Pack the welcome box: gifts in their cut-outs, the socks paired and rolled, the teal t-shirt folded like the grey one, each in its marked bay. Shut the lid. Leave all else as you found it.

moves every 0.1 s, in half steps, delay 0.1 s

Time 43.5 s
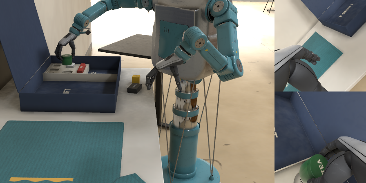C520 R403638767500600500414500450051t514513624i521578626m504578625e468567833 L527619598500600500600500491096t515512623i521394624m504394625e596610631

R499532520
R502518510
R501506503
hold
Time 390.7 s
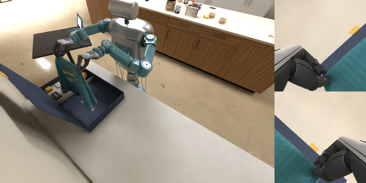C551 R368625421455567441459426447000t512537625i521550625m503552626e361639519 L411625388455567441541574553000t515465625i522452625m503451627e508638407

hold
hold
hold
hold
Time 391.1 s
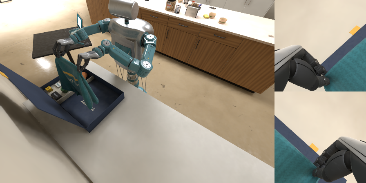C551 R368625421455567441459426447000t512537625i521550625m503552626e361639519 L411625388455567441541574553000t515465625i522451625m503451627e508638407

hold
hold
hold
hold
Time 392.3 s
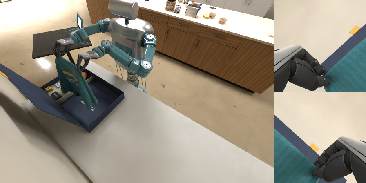C551 R368625421455567441459426447000t512537625i521550625m503552626e361639519 L411625388455567441541574553000t515465625i522451625m503451627e508638407

hold
hold
hold
hold
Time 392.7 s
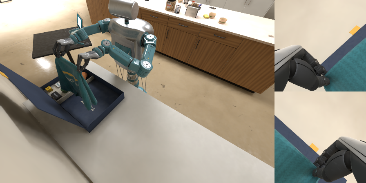C551 R368625421455567441459426447000t512537625i521550625m503552626e361639519 L411625388455567441541574553000t515465625i522452625m503451627e508638407

hold
hold
hold
hold
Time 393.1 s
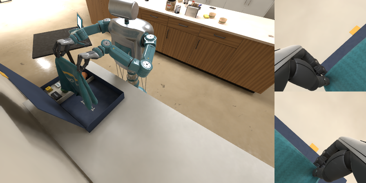C551 R368625421455567441459426447000t512537625i521550625m503552626e361639519 L411625388455567441541574553000t515465625i522451625m503451627e508638407

hold
B500501500
B499504500
B498510500
B496517500
L504500499 B494524500
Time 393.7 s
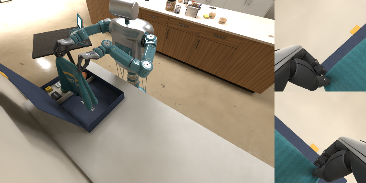C551 R369625421455567441459426447000t512537625i521550625m503552626e363639518 L413625387455567441541574553000t515465625i522452625m503451627e510638406

B493530500
B492535500
B490540500
B489545500
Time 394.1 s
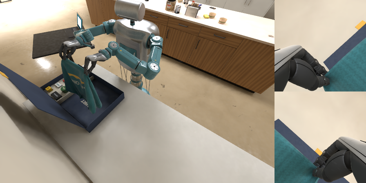C551 R382625415455567441459426447000t512537625i521550625m503552626e375639513 L425625382455567441541574553000t515465625i522452625m503451627e522638400

B488550500
B487554500
B486558500
B485561500
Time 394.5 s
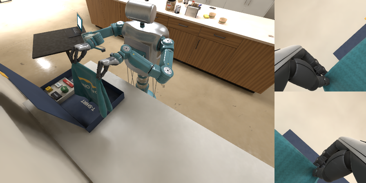C551 R402625406455567441459426447000t512537625i521550625m503552626e396639504 L445625372455567441541574553000t515465625i522452625m503451627e542638391

B484564500
B484566500
B484567500
B484568500
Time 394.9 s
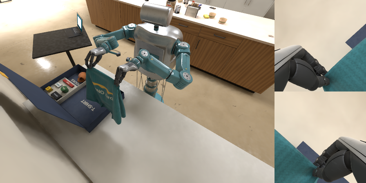C551 R429625394455567441459426447000t512537625i521550625m503552626e422639492 L472625361455567441541574553000t515465625i522452625m503451627e569638379

B483569500
B483568500
B484567500
B485566500
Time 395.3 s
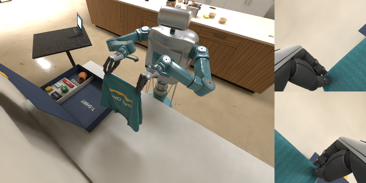C551 R458625381455567441459426447000t512537625i521550625m503552626e451639479 L501625348455567441541574553000t515465625i522452625m503451627e598638366

B485564500
B485562500
B486558500
B487554500
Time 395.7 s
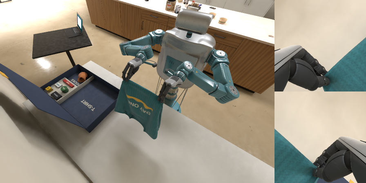C551 R485625368455567441459426447000t512537625i521550625m503552626e478639466 L528625335455567441541574553000t515465625i522452625m503451627e625638354

B488550500
B489546500
B490541500
B491535500
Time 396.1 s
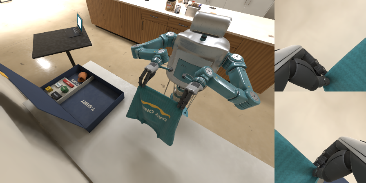C551 R507625359455567441459426447000t512537625i521550625m503552626e500639457 L550625325455567441541574553000t515465625i522452625m503451627e647638344

B493530500
B494524500
B496518500
B497511500
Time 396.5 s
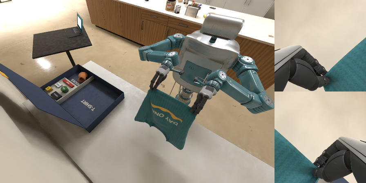C551 R520625353455567441459426447000t512537625i521550625m503552626e513639451 L563625320455567441541574553000t515465625i522452625m503451627e660638339

hold
hold
hold
hold
